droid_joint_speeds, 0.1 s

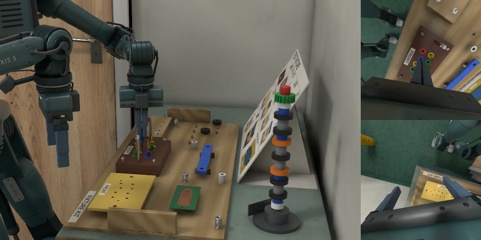R joints 33 71 -41 136 74 -97 27, 301 -278 177, -1 0 -100, -49 87 1, 110. L joints 50 30 -71 107 57 -97 -6, 389 95 89, 0 0 -100, 97 25 0, 2. Torso joints 449. Base. Camera 669 -1205 557, -13 94 -31, 99 14 1

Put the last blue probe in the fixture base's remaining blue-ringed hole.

[0.00, 0.00, 0.00, 0.00, 0.00, 0.00, 0.00, 0.00, -0.02, 0.00, -0.02, -0.03, -0.03, 0.03, -0.01, 1.00, 0.000, 0.000, 0.000, 0.00]
